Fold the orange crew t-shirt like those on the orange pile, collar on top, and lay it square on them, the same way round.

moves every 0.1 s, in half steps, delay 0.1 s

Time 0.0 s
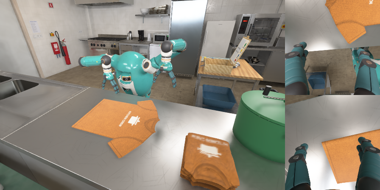C529 R433623496500600500587500450126t500425646i512574647m488574647e375579540 L536595463500600500413500550126t500575645i512426647m488426647e574546527

hold
L500496496498498500500
L503488490494498502500
L505480480490496503500
L508472472486494505500
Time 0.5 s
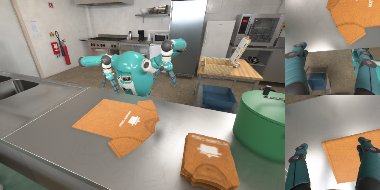C529 R433623496500600500587500450126t500425646i512574647m488574647e375579540 L536593462499600497413500549126t500575645i512426647m488426647e574546527

L508466462482492505500
L511460453478490507500
L511460447478488507500
L513462445476488507500
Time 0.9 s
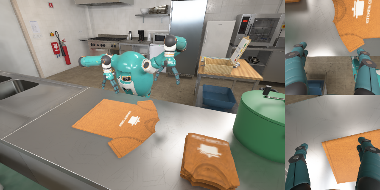C529 R433623496500600500587500450126t500425646i512574647m488574647e375579540 L538585452495598483410503543126t500575645i512426647m488426647e574546527

L515466441476488507500
L515466439475488509500
L518470437473488509500
L520472435474488507500
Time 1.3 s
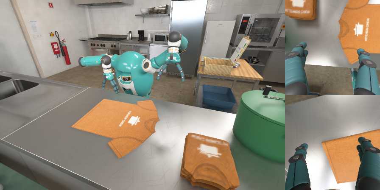C529 R433623496500600500587500450126t500425646i512574647m488574647e375579540 L541577439491593465406504533126t500575645i512426647m488426647e574547525

L520474433476490507500
L520478429476490507500
L520480425474488507500
L522482425474488507500
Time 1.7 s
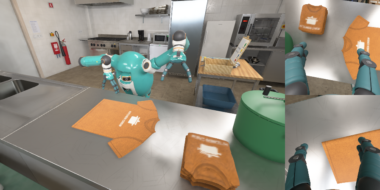C529 R433623496500600500587500450126t500425646i512574647m488574647e375579540 L545572423490584447403504525126t500575645i512426647m488426647e573550520

L522484423475488509500
L524488421475488509500
L524492425476490507500
L520492433480492505500
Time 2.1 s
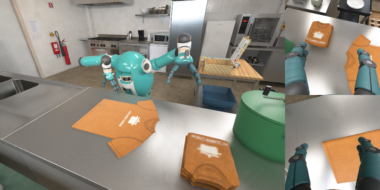C529 R433623496500600500587500450126t500425646i512574647m488574647e375579540 L550569405490573432401501515126t500575645i512426647m488426647e572554513

L515494447484492503500
L510498461488494501500
L505496476492498502500
hold
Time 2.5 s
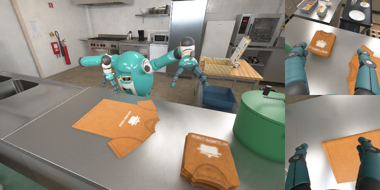C529 R433623496500600500587500450126t500425646i512574647m488574647e375579540 L553568395492565425401501511126t500575645i512426647m488426647e569555508

hold
L500500500
hold
R498500500 L498500500
R496500502 L496500500 B500501501
R494500506 L490500501 B500503502
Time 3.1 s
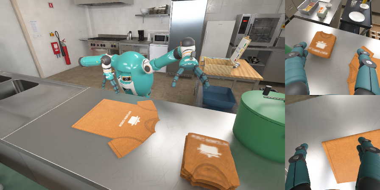C529 R433623496500600500587500450126t500425646i512574647m488574647e375579540 L553567394492564424401500511126t500575645i512426647m488426647e568555508

R492500508 L486500503 B501504502
R488500507500502500500 L484502503 B501506503
R481500509 L480502503500502500500 B501507504
R481500513500502500500 L476500504 B501508504
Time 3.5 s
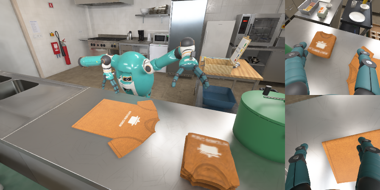C529 R433623496500600500587500450126t500425646i512574647m488574647e375579539 L553567394493564424400500510126t500575645i512426647m488426647e570554508

R479500515500502500500 L472500506500502500500 B502509505
R475500516500502500500 L468500506500502500500 B502510506
R473500516500504500500 L464500505500504500500 B502511506
R473500518 L461500507 B501512507
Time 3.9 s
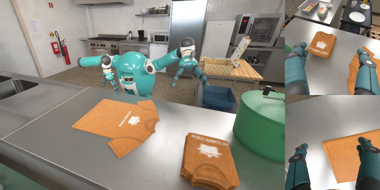C529 R433623496500600499587500450126t500425646i512574647m488574647e374580538 L553568394493564424400500510126t500575645i512426647m488426647e574553508

R470500522502502500500 L459500509500504500500 B501513507
R468500523502504500500 L457500510 B502513508
R466500521500504500500 L453500510500504502500 B503514508
R462500522 L451500509 B503515509
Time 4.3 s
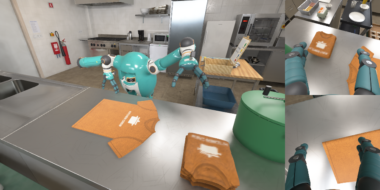C529 R433623496500600500586500450126t500425646i512574647m488574647e373580537 L553567394493564424401500510126t500575645i512426647m488426647e579551507

R463500524500504500500 L451500509500504500500 B502516509
R463500526 L451500510500504500500 B502516509
R461500525502504500500 L448500512500504500500 B502516509
R460500525502504500500e468494532 L446500509500504500500 B502516509
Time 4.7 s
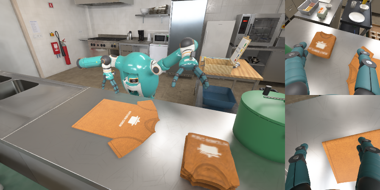C529 R433623496500600499587500450126t500425646i512574647m488574647e372581536 L553568394492564424400500510126t500575645i512426647m488426647e584547507

R460500527500504500500 L446500509500504500500 B503516509
R462498527500504500500 L448500511500504500500 B503516509
R462500525 L448498510500504500500 B502517509
R462500524500504500500 L450500510500504500500 B502516509
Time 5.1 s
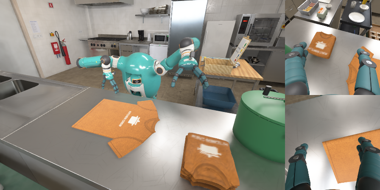C529 R433623496500600500586500450126t500425646i512574647m488574647e372581536 L553567394492564424401500510126t500575645i512426647m488426647e588543506

R464500524 L452500510500504500500 B502515509
R461500524500504500500 L450498510500504500500 B502515509
R464500522 L452500510500504500500 B502515508
R468500520502504500500 L458500508 B503514508
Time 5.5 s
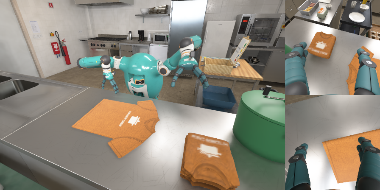C529 R433623496500600499586499450126t500425646i512574647m488574647e373581538 L553567394493564424401501510126t500575645i512426647m488426647e592539505

R470500521 L460500509502504500500 B502513507
R470500519500502500500 L460500506 B502512507
R472500519500502500500 L464498507500502500500 B502511506
R476500517 L468500508500502502500 B502510506
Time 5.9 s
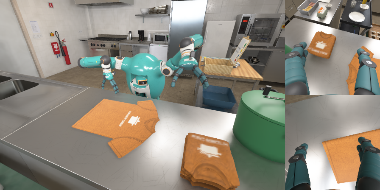C529 R433623496500600500587500450126t500425646i512574647m488574647e374581539 L553567394493564424401500510126t500575645i512426647m488426647e594536503

R479500514500502500500 L470500506500504502500 B501509505
R481500512 L474500505 B501508505
R483500511500502500500 L478500505 B501507504
R486500509 L481500504 B501506503
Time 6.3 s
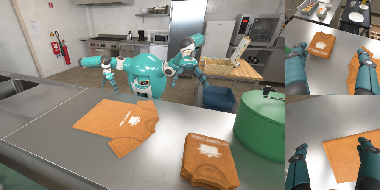C529 R433623496500600500587499450126t500425646i512574647m488574647e375581540 L553568394492564424401500510126t500575645i512426647m488426647e596535503

R490500506 L485500501 B501504502
R493500504 L491500502500502498500 B500503502
hold
L500498502500500500500
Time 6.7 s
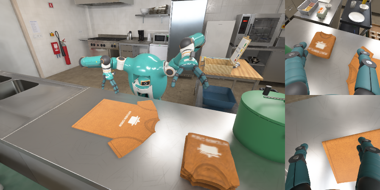C529 R433623496500600500587499450126t500425646i512574647m488574647e375580541 L553568394492564424401500511126t500575645i512426647m488426647e596534502

hold
hold
R500500500
hold
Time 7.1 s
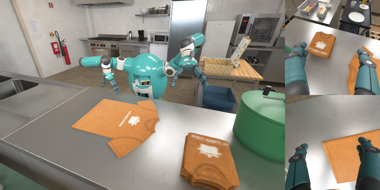C529 R433623496500600500587499450126t500425646i512574647m488574647e376580541 L553567394492564424401500510126t500575645i512426647m488426647e597534502

R500500500500502500500
hold
hold
R499500498500504500500 L494504507502498500500t500499500i500501500m500501500
R495498495500506500500t500501500i500499500m500499500 L489508514503494503500t500498500e498500500
